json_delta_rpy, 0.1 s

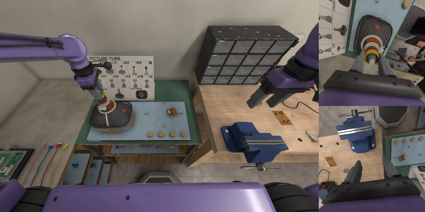R 351 -348 1098, 0 0 -100, -3 100 0, 60. L 489 278 1001, 0 0 -100, -99 -14 0, 40. Base. Camera 123 -1 1402, 58 -1 -81, -1 -100 0

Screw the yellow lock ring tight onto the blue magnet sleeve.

{"left": {"rotation": {"roll": 0.0, "pitch": 0.0, "yaw": -3.9}, "grip": 0.32}}
